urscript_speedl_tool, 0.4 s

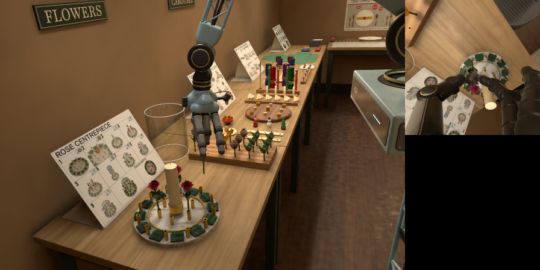R -37 453 974, -8 100 -2, 31 0 -95, 29, tips 0 -28 175, 30 109 169, 0 25 178, -30 109 169. Camera 692, -3 41 91, 100 7 0

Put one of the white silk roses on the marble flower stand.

speedl(in_tool([-0.133, 0.135, 0.028, -0.02, -0.01, -0.07]), a=5)
rq_move(231)
set_thumb([0.000, 0.000, 0.000])
set_index([0.000, 0.000, 0.000])
set_middle([0.000, 0.000, 0.000])
set_ring([0.000, 0.000, 0.000])
